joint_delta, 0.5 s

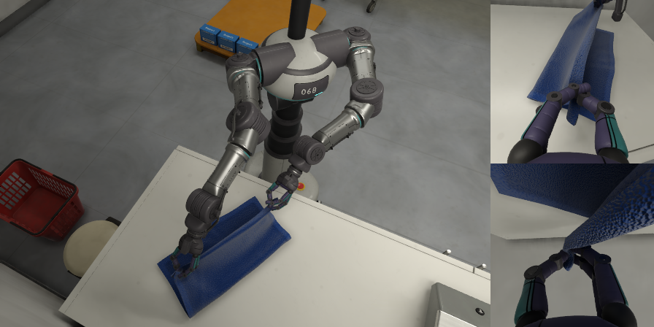R joints 106 9 -58 52 -114 27 74, 489 -493 89, 52 -53 -67, 69 72 -3, 0, tips 0 -9 95, 8 2 96, -8 1 96. L joints 96 -16 78 59 75 28 -55, 401 -234 89, 43 -72 -55, -85 -53 3, 0, tips 0 4 95, 8 14 90, -8 -5 98. Torso joints 274. Camera 735 -425 884, -51 18 -84, 33 94 0

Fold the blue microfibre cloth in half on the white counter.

R397524399424441609691500t500522485i500480488m500482488 L441472479507501478512500t500479483i500507494m500522486
